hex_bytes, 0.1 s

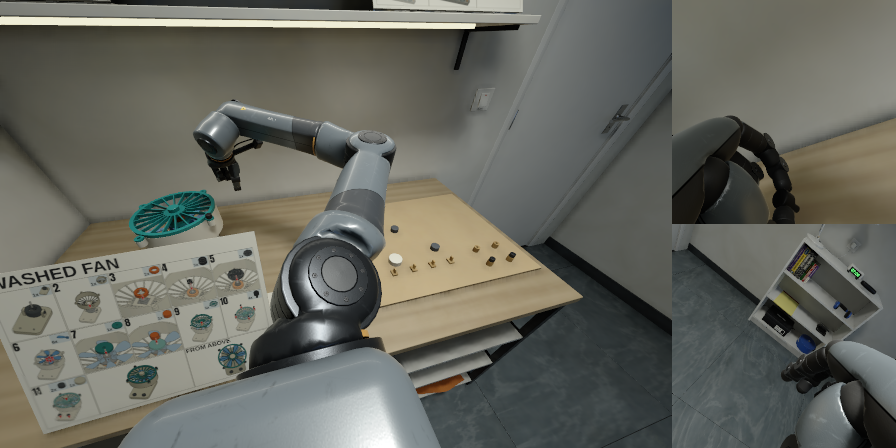R 438 285 -252, -1 100 0, 97 1 25, 96, tips 17 -13 122, 29 106 123, 6 107 125, -18 107 121. L -313 355 613, 2 100 5, 60 3 -80, 4, tips 17 -31 107, 25 -57 108, 6 -45 63, -14 -42 56. Base. Head 76 40. Camera 551, 0 64 77, 100 0 0

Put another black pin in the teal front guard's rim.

80080080080080080000080080080080080080080080080080080080070B7087E3809801785FFF800800800800800800800800800800800800800800800800800
